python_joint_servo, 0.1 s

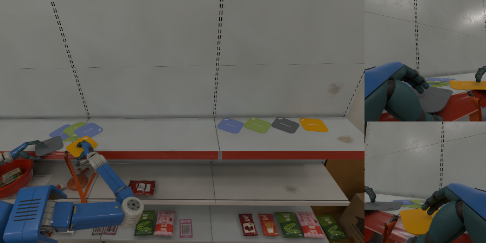R joints 21 61 -23 121 60 -18 46, 563 -114 1058, 27 79 -54, 83 8 55, 58, tips 15 10 125, 21 83 126, 4 84 125. L joints 21 59 -22 119 -106 20 -148, 569 112 1060, 24 -81 -54, -83 12 -55, 58, tips 15 -10 125, 21 -83 126, 4 -83 125. Torso joints 602. Base. Camera -372 -746 1889, 83 2 -56, 1 -100 -3
right.servo_j([0.361, 1.069, -0.405, 2.119, 1.054, -0.319, 0.810])
right.gripper.move(0.058)
right.move_thumb(0.015, 0.010, 0.125)
right.move_index(0.021, 0.083, 0.126)
right.move_middle(0.004, 0.084, 0.125)
left.servo_j([0.374, 1.027, -0.383, 2.070, -1.856, 0.345, -2.579])
left.gripper.move(0.058)
left.move_thumb(0.015, -0.010, 0.125)
left.move_index(0.021, -0.083, 0.126)
left.move_middle(0.004, -0.083, 0.125)
torso.move(0.602)
base.move(0.000, 0.000, 0.000)

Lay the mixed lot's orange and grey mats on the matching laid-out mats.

right.servo_j([0.382, 1.065, -0.417, 2.102, 1.062, -0.319, 0.805])
right.move_middle(0.004, 0.083, 0.125)
left.servo_j([0.393, 1.023, -0.394, 2.051, -1.844, 0.345, -2.589])
left.move_thumb(0.015, -0.011, 0.125)
left.move_index(0.021, -0.084, 0.126)
